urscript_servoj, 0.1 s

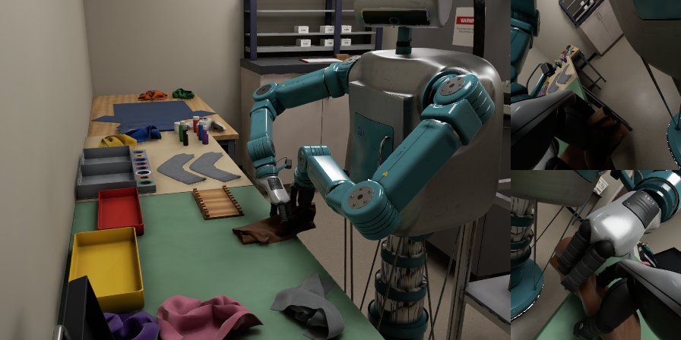R joints 71 48 -99 114 83 -38 -32, 340 -94 15, 0 2 -100, -4 100 2, 75, tips 15 2 124, 21 92 125, 4 92 125. L joints 54 14 -84 113 48 -63 4, 275 -95 40, 0 0 -100, -1 100 0, 2, tips 16 -41 122, 20 -56 124, 4 -61 124. Torso joints 342. Base. Camera 764 1114 589, -27 -91 -31, -96 28 0
servoj([1.2386, 0.8300, -1.7365, 1.9944, 1.4437, -0.6635, -0.5636]) # right
rq_move(56) # right
set_thumb([0.015, 0.002, 0.124]) # right
set_index([0.021, 0.092, 0.125]) # right
set_middle([0.004, 0.092, 0.125]) # right
servoj([0.9457, 0.2499, -1.4702, 1.9722, 0.8422, -1.0973, 0.0656]) # left
rq_move(249) # left
set_thumb([0.016, -0.041, 0.122]) # left
set_index([0.020, -0.056, 0.124]) # left
set_middle([0.004, -0.061, 0.124]) # left
set_torso([0.342])
set_base([0.000, 0.000, 0.0000])

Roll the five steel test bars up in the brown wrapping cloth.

servoj([1.2385, 0.8300, -1.7367, 1.9942, 1.4428, -0.6636, -0.5630]) # right
rq_move(57) # right
set_index([0.021, 0.091, 0.125]) # right
set_middle([0.004, 0.091, 0.125]) # right
servoj([0.9507, 0.2501, -1.4654, 1.9807, 0.8464, -1.1042, 0.0702]) # left
rq_move(255) # left
set_thumb([0.016, -0.044, 0.121]) # left
set_index([0.020, -0.052, 0.123]) # left
set_middle([0.004, -0.059, 0.123]) # left
